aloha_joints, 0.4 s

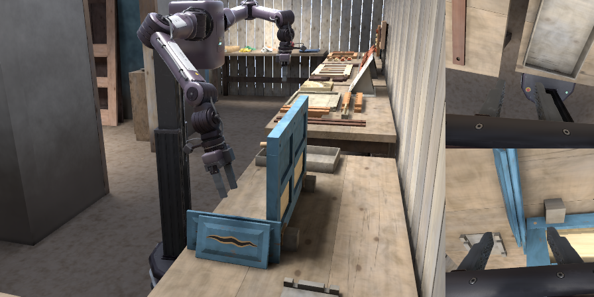R joints 85 100 -126 72 -31 13 -101, 292 -722 206, 31 -13 -94, 16 98 -8, 75. L joints 120 69 -123 122 -81 7 141, 388 301 377, -1 1 -100, 0 -100 -1, 40. Torso joints 871. Base. Camera 516 -1850 692, -20 93 -30, 98 20 -3
[2.092, 1.199, -2.140, 2.131, -1.414, 0.114, 2.455, 0.36, 1.484, 1.752, -2.193, 1.249, -0.540, 0.224, -1.770, 0.68, 0.871, 0.000, 0.000, 0.000]

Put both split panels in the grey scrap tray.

[2.093, 1.201, -2.140, 2.132, -1.416, 0.114, 2.454, 0.36, 1.134, 1.457, -2.324, 0.976, -0.076, 0.373, -1.449, 0.68, 0.871, 0.000, 0.000, 0.000]
